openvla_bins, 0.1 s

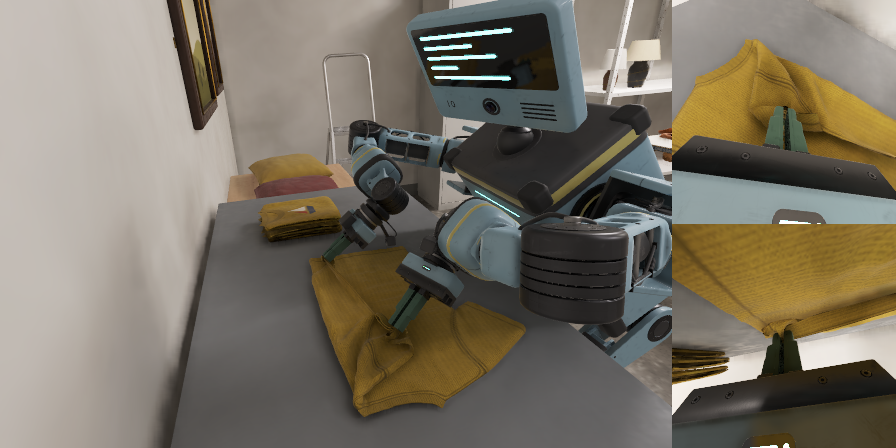R -16 77 940, -71 69 12, 21 38 -90, 3. L 113 176 680, -60 79 -14, -57 -30 76, 5. Base. Camera 483, -6 -91 -41

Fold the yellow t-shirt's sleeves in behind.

128 128 128 128 128 128 0 128 128 128 129 127 128 15 128 128 128
